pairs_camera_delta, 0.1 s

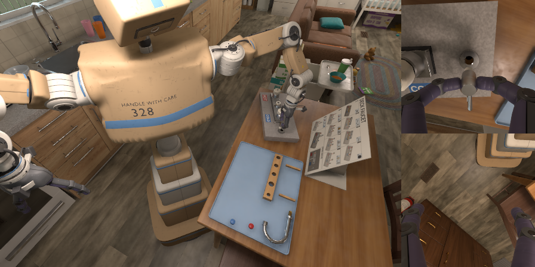R -387 178 517, 2 65 76, 94 -26 20, 126, tips 0 -74 146, 0 74 147. L 466 -53 1106, 2 65 76, -12 76 -64, 17, tips 0 18 129, 0 -16 130. Base. Camera 1663, -2 -65 -76

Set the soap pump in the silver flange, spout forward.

R: thumb thumb_x=+0 thumb_y=+0 thumb_z=+0 index index_x=+0 index_y=+0 index_z=+0 | L: position x=+3 y=+2 z=+1 rotation rx=+0.0 ry=-0.3 rz=+0.6 grip=-15 thumb thumb_x=+0 thumb_y=-8 thumb_z=-4 index index_x=+0 index_y=+13 index_z=-7
